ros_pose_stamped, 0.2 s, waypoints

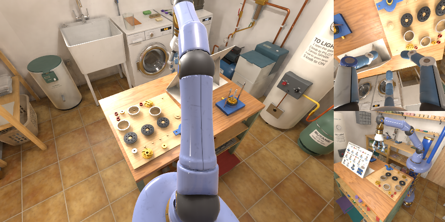R 579 -263 310, 0 1 -100, 70 71 1, 59, tips 0 -38 147, 33 18 147, -32 19 147. Base. Head -29 49. Camera 9 113 754, 58 -32 -75, -48 -88 0
pose: {position: {x: 0.5787, y: -0.2634, z: 0.3098}, orientation: {x: 0.380, y: 0.925, z: 0.004, w: 0.000}}
gripper: {position: 0.0595}
thumb: {thumb_x: 0.0000, thumb_y: -0.0382, thumb_z: 0.1465}
index: {index_x: 0.0329, index_y: 0.0184, index_z: 0.1466}
middle: {middle_x: -0.0323, middle_y: 0.0186, middle_z: 0.1466}
base: {forward: 0.0000, left: 0.0000, turn_left: 0.000}
head: {pan: -0.499, tilt: 0.849}

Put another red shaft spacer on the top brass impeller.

pose: {position: {x: 0.5788, y: -0.2629, z: 0.3098}, orientation: {x: 0.380, y: 0.925, z: 0.004, w: 0.000}}
gripper: {position: 0.0597}
thumb: {thumb_x: 0.0000, thumb_y: -0.0383, thumb_z: 0.1465}
index: {index_x: 0.0325, index_y: 0.0179, index_z: 0.1465}
middle: {middle_x: -0.0322, middle_y: 0.0185, middle_z: 0.1465}
base: {forward: -0.0048, left: 0.0457, turn_left: 0.000}
